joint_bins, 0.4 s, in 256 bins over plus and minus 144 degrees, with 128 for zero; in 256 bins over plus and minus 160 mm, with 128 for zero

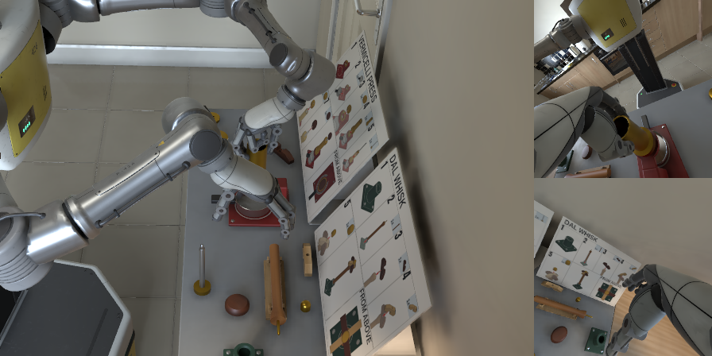R joints 76 73 -45 92 -104 84 -145, 663 -301 343, 0 0 -100, 100 0 0, 104, tips 9 -10 133, 25 112 135, 7 113 135, -11 113 131. L joints 88 38 -72 78 130 -95 -94, 611 66 181, 0 0 -100, 89 45 0, 38, tips 14 -23 134, 26 -77 136, 6 -77 135, -11 -46 60. Torso joints 678. Camera 816 -1325 1397, -9 73 -68, 98 17 5

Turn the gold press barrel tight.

128 128 128 128 128 128 128 255 128 128 128 128 128 128 128 128 128 128 128 128 128 129 128 129 128 130 131 101 127 150 134 130 115 131 128 117 131 128 128 128 128
